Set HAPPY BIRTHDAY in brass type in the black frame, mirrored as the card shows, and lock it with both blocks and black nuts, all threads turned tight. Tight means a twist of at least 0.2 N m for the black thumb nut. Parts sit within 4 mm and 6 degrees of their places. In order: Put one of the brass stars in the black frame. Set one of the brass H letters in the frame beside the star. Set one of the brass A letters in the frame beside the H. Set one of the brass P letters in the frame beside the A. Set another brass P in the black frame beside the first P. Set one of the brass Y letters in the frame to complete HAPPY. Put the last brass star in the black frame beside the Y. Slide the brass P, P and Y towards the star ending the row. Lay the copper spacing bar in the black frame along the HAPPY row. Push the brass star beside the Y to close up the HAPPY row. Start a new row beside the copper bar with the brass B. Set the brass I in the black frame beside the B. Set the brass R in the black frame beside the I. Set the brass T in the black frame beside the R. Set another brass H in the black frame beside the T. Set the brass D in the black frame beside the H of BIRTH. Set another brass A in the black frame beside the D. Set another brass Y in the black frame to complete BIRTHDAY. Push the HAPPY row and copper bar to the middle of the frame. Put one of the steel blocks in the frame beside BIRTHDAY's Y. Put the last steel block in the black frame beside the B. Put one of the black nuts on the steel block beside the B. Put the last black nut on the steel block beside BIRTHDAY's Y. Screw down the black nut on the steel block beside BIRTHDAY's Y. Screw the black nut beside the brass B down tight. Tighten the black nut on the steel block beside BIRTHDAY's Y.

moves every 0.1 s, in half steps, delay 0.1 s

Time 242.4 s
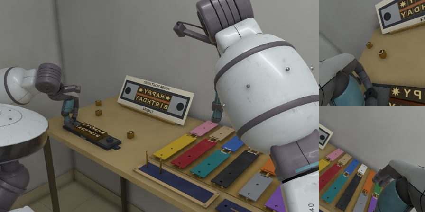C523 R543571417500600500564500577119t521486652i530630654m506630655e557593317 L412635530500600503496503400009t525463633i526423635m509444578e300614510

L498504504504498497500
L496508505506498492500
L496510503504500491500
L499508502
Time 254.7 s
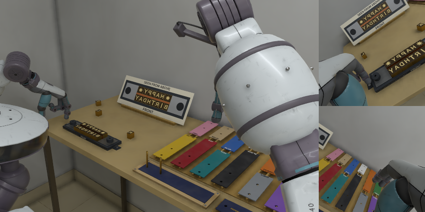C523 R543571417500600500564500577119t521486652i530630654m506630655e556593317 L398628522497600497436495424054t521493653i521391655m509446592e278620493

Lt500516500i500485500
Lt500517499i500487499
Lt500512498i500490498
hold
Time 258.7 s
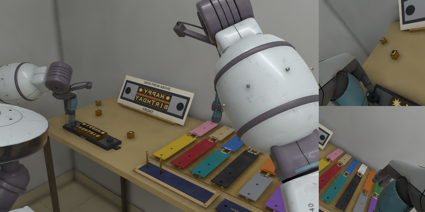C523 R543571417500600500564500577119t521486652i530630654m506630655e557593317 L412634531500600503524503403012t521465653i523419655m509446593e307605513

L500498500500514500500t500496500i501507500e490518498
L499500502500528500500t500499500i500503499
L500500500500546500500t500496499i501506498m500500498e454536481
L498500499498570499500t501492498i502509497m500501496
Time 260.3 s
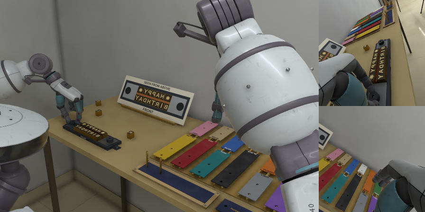C523 R543571416500600500564500577119t521486652i530630654m506630655e557593317 L413634531503600500408503540008t522462652i524422655m509445580e291618505

L502498501496610503500e598484565
L502498501498614504500
L502498501501616503500e612482559
L502498501498602504500
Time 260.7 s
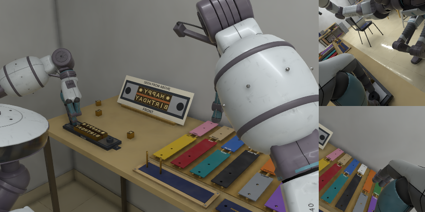C523 R543571417500600500564500577119t521486652i530630654m506630655e556593317 L413634531503600498468503595008t522461653i523421655m509445579e312615517

L502496501498568504500e566480529
Re501504503 L500498500500542504500e537464511
Re501500498 L500496500500530504500e520448500
L500496500501518503500
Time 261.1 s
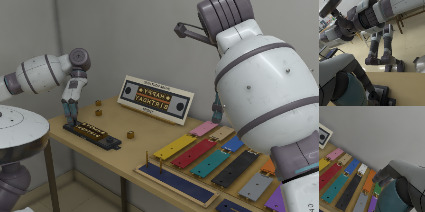C523 R543571417500600500564500577119t521486652i530630654m506630655e557593318 L413634531500600496506504600008t522461653i523421655m509445579e321609520

hold
L499498502
hold
L500500500500500500500
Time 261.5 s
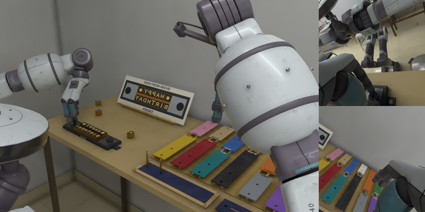C523 R543571417500600500564500577119t521486652i530630654m506630655e557593318 L413634531500600497509503600008t522461653i523421655m509445579e321607520

hold
hold
hold
L500500500
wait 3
Lt500494498
L500500500502500501500t500497499i501505499
L499498502502496501500t500499500i500499500
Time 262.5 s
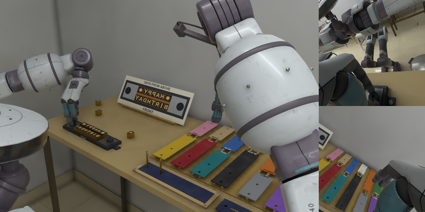C523 R543571417500600500564500577119t521486652i530630654m506630655e557593318 L413634531500600497509503600008t522462653i523422655m509445579e321607520

L499494502502486501500t500501500
L497494501500470500500
L497494501500438500500t500501500i500500499
L497494501500410500500t500502500i500499500
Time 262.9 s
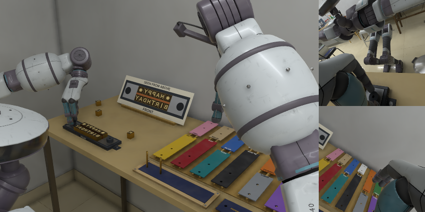C523 R543571417500600500564500577119t521486652i530630654m506630655e557593318 L413633531499600498498502600010t522463653i523420655m509445579e319608519

Re500500500 L497494501501396498500t500504500i499496500e411536459
L497498501501394498500i499496500
L497500501499394497500m500501504
L498500499500394496500t500501500i500499500m500501508
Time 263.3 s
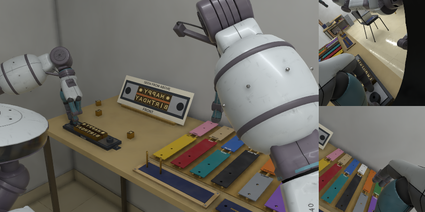C523 R543571417500600500564500577119t521486652i530630654m506630655e557593318 L413632531499600499425500566016t521466653i523416655m509445579e298615509

L496498498502398496500i500501500m500502509
L496498498501404498500m500500507
L498500499501408498500m500499505
L499502497502410496500m500500503
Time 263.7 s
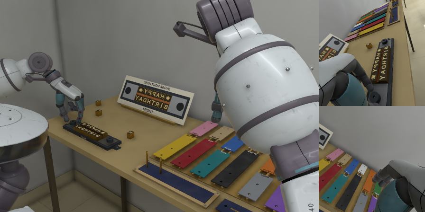C523 R543571416500600500564500577119t521486652i530630654m506630655e557593318 L412632531500600499400500507015t521467653i523416655m509447589e287617501

L499500497502410496500m500500503
L499500497503412499500
L501500498502412501500
L501502498502408501500
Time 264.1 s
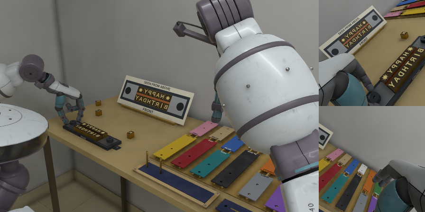C523 R543571416500600500564500577119t521486652i530630654m506630655e557593318 L412632531502600500422502437015t521467653i523416655m509446593e284618499

L501500498502404501500
L501502498501400503500
L503504499501396503500
L503504499503416504500e586472553
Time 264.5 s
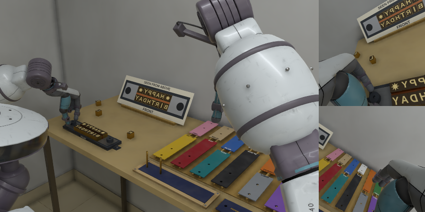C523 R543571416500600500564500577119t521486652i530630654m506630655e557593318 L412633531502600501483501401015t521467653i523416655m509446593e299614509

Re498496495 L503504499502448505500e556468531
L501504498500468504500e532460513
Re502506505 L498504499501476503500e519456502
L500500500501486503500
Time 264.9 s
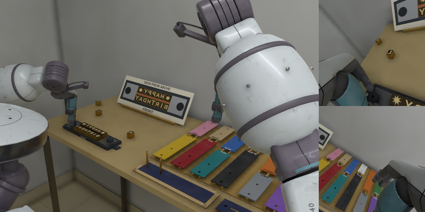C523 R543571417500600500564500577119t521486652i530630654m506630655e556593317 L412634531501600502521502402015t521467653i523416655m509446593e306606513

L500500500
hold
hold
L500500500502502501500t500499500i500503500
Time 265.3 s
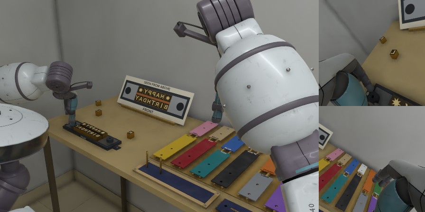C523 R543571417500600500564500577119t521486652i530630654m506630655e557593318 L412634531500600502525502403015t521467653i523416655m509446593e307605513

L500500500503504499500t500496500i501506500
L500500500503508499500i501506500
L500500500500514500500t500496500i501506500
L500500500500528500500t500501500i500502499e476526491
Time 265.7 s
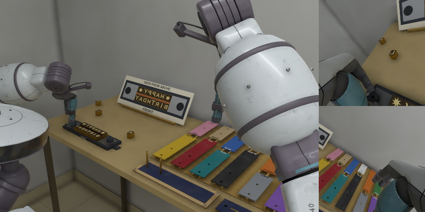C523 R543571417500600500564500577119t521486652i530630654m506630655e557593318 L412634531500600504522504403010t522464653i523421655m509446593e306605512

L499500502500546500500t500498499i501505498m500500499
L497500501498564499500t500494498i501508497m500500496e440542468
L498498499499576497500t500492498i501509498
L497498501499582497500m500500496
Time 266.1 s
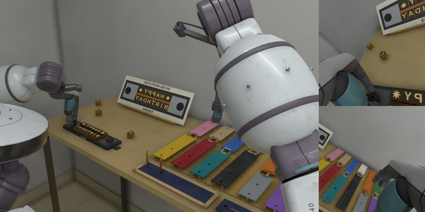C523 R543571417500600500564500577119t521486652i530630654m506630655e557593318 L412634531500600503490503401009t522463653i524423654m509446591e298612509

L497498501499586497500m500500496
L497498501500588496500m500500496
L499498502500588496500m500500496
L499498502497588496500m500500496
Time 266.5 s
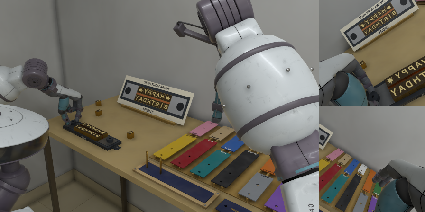C523 R543571416500600500564500577119t521486652i530630654m506630655e557593318 L412634531501600503433503426008t522462652i523422655m509446586e285618500

L499498502497586496500
L499498502499586497500m500500496e506496505
L499498502499588497500
L499498502498592499500
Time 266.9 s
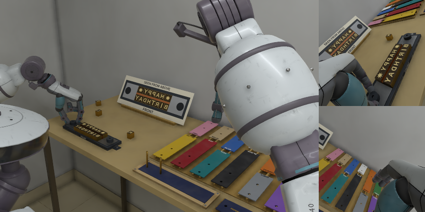C523 R543571417500600500564500577119t521486652i530630654m506630655e557593317 L413634531503600501401503490008t522462652i523422655m509446581e284619499

Re500502500 L501498503497596501500m500498498e556488546
L501498503497600501500t500495499i502510497
L501496503497606501500
L502498501499614502500e606490567
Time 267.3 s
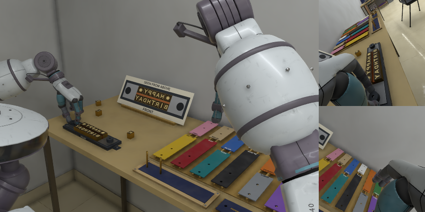C523 R543571417500600500564500577119t521486652i530630654m506630655e557593317 L413634531503600499413503550008t522462652i523422655m509444578e294617506

L502498501499616502500
L500496500498612504500e608484552
L500496500500582504500e577478534
L500496500500550504500e544466514
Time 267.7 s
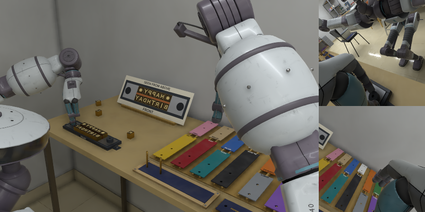C523 R543571417500600500564500577119t521486652i530630654m506630655e557593318 L413634531502600497487504599008t522461652i524421655m509444578e318614519

Re500498500 L499496502500534504500i501511497e525448503
Re500500500 L499496502501524503500i501510497e512446497
L497498501i501511497
Li502511497
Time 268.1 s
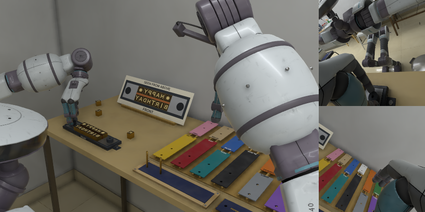C523 R543571416500600500564500577119t521486652i530630654m506630655e557593318 L413634531500600497509503600008t521461652i523421655m509444578e321607520

hold
L500500500500500500500
L500500500
hold
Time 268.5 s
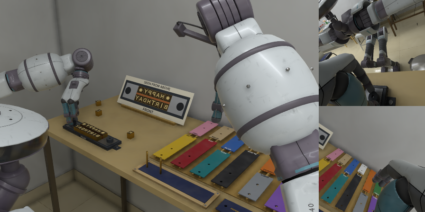C523 R543571417500600500564500577119t521486652i530630654m506630655e557593318 L413634531500600497509503600008t521462652i524422655m509444578e321607520

hold
hold
L500500500500500500500
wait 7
Lt501496499i501508498
L497498501502496501500t500499500i500503500
L496494503502486501500t500501500i500499500
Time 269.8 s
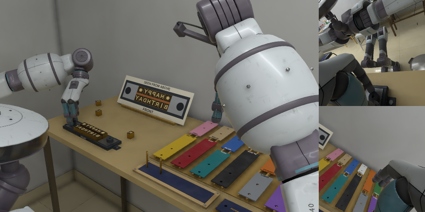C523 R543571417500600500564500577119t521486652i530630654m506630655e557593318 L413634531500600497509503600009t521462653i524422655m509444578e321607520

L496492503502470501500
L499494502500438500500t500501500i500500499
L499494502500410500500t500502500i500500499e427532473
L496496503499396497500t500503500i500498500
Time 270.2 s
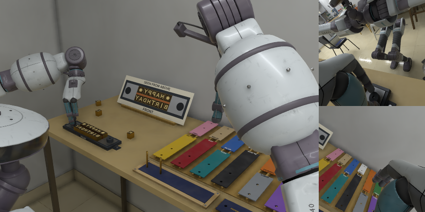C523 R543571417500600500564500577119t521486652i530630654m506630655e557593318 L413632531499600498466501594011t521463653i523420655m509444578e312610516

Re500500500 L497498501499392497500t500502500i500498500e407544452
L498498499501392498500i500498500
L498500499501394498500m500501504
L496498498500400496500t500501500m500502508
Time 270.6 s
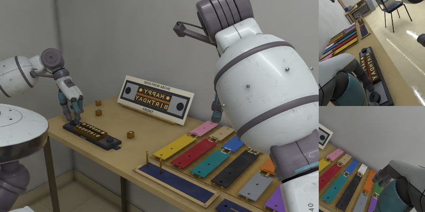C523 R543571417500600500564500577119t521486652i530630654m506630655e557593318 L413632531500600499409500542014t521465653i523417655m509444579e294616506

L496500498500404496500t500502500i499499500m500502509
L498500499501408498500m499501509
L501500498501410498500t501501501m500500503
L501500498503410499500m500500503
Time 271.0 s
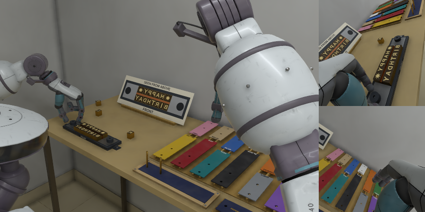C523 R543571417500600500564500577119t521486652i530630654m506630655e557593318 L412632531501600499403501474015t521467653i523416655m509446590e284619499

L499500497503410499500m500500503
L499500497503410499500
L501502498502408501500m500499502
L503500499502406501500
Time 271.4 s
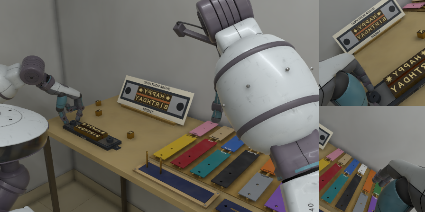C523 R543571417500600500564500577119t521486652i530630654m506630655e557593318 L412632531502600500434501425015t522467653i523416655m509446592e284618499

L503502499501400503500
L503504499503396504500
L503504499503418504500
Re500500500 L503504499503448504500e553470529
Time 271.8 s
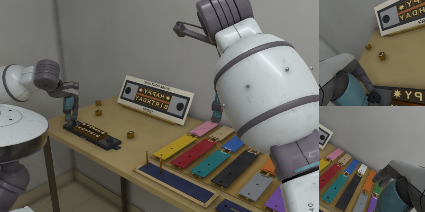C523 R543571417500600500564500577119t521486652i530630654m506630655e557593318 L412633531502600501501501400016t522467653i523416655m509446593e299615510

L501504498500466504500e526452510
L498502499501476503500e513448500
L500502500501486503500
L500502500
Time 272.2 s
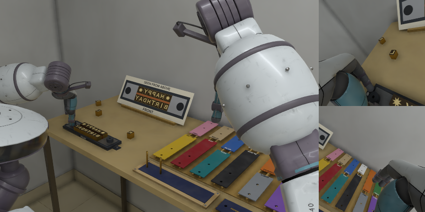C523 R543571416500600500564500577119t521486652i530630654m506630655e557593318 L412634531500600502525502403016t522467653i523416655m509446593e307605513

hold
hold
L500500500500502500500t499497500i500502500
L502498501503504499500t500494500i501504500
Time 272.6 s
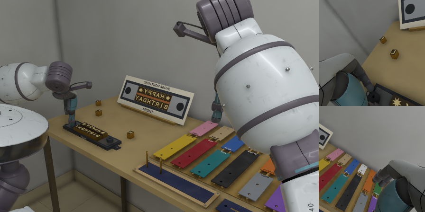C523 R543571417500600500564500577119t521486652i530630654m506630655e557593318 L412634531500600502525502403016t522467654i523416655m509446593e307605513

L502498501503508499500i501504500
L500500500500514500500t500499499i500504500
L498500499500528500500t500500499i500504500e476522489
L499500502500546500500t500498499i499500500e460536481
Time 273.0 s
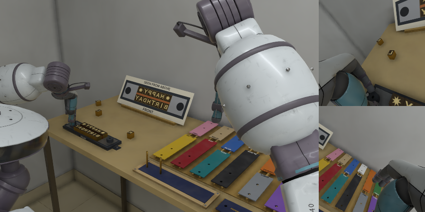C523 R543571417500600500564500577119t521486652i530630654m506630655e557593317 L413633531500600503513503401010t521464653i523421655m509446593e304608512

L497500501500564500500t500494499i500503499m500500499
L497500501499576497500t501491498i501506498m500501496
L497500501499582497500t500490498i501508498
L499500502500586496500t500491498m500500496
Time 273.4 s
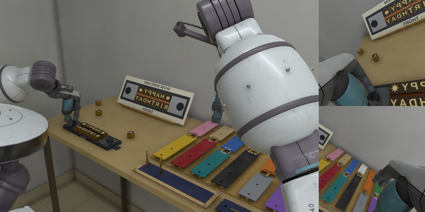C523 R543571417500600500564500577119t521486652i530630654m506630655e557593317 L412634531500600503460503408007t522462653i523422655m509446590e290615504

L499500502500588496500m500500496
L498498504499588497500m500500496
L498498504497588496500m500500496
L500498504497586496500m500500496
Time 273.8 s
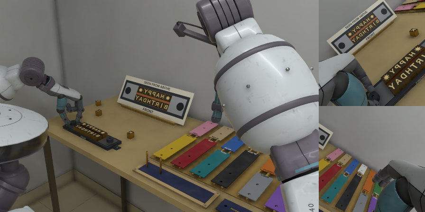C523 R543571417500600500564500577119t521486652i530630654m506630655e557593317 L412634531502600502412502452007t522461653i523421655m509446585e282619498

L501498503499586497500
L501498503499588497500m500500496
Re500502500 L501498503496590498500e538492533
L501498503498596499500
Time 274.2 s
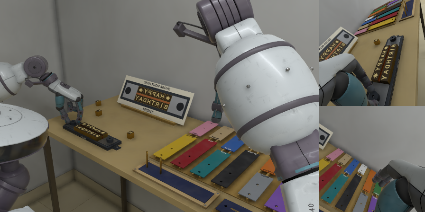C523 R543571417500600500564500577119t521486652i530630654m506630655e557593317 L412634531503600500401503515007t522461653i523421655m509446580e287619501

L501498503498600499500m500498498
L504498502497608501500
L504496502499614502500e607486568
L503498499501616503500i502510497
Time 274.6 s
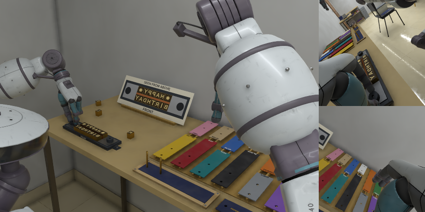C523 R543571417500600500564500577119t521486652i530630654m506630655e557593318 L413634531503600498441504581008t522460653i523420655m509444578e304617513

L503496499500610504500e608482552
L503496499498582504500e579478534
L501496498498550504500e545468517
L500496500500534504500e524448505
